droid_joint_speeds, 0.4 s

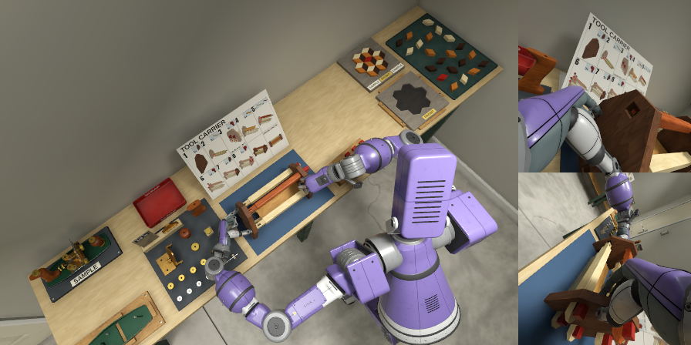R joints 116 7 -66 111 65 -74 -13, 435 183 130, 50 12 -86, -22 98 1, 13, tips 15 35 124, 22 63 124, 4 63 122, -10 40 66. L joints 151 110 -118 85 154 -62 -10, 413 469 86, 18 -90 -39, -98 -19 -1, 62, tips 13 8 124, 14 -94 127, 6 -44 64, -10 -41 58. Torso joints 295. Base. Camera 78 443 1349, 36 -8 -93, -39 -92 -8

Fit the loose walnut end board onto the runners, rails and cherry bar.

[0.00, 0.00, 0.00, 0.00, 0.00, 0.00, 0.00, 1.00, 0.000, 0.000, 0.000, 0.000, 0.000, 0.000, 0.000, 0.000, 0.000, 0.000, 0.000, 0.000, 0.00, 0.00, 0.00, 0.00, 0.00, 0.00, 0.00, 0.56, 0.007, -0.029, 0.000, 0.017, 0.007, 0.003, 0.000, 0.000, 0.000, 0.000, 0.000, 0.000, 0.000, 0.000, 0.000, 0.000]
